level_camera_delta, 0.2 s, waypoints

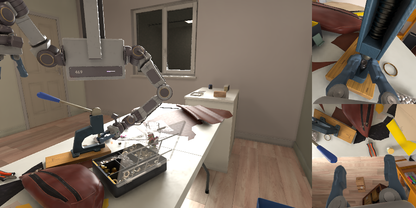R -473 35 577, 0 100 0, -26 0 -97, 72. L -272 363 794, -66 26 -70, -73 1 69, 12. Base. Camera 363, 0 23 97, 100 1 0

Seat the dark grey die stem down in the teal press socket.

L500505500500500500488 B500500500
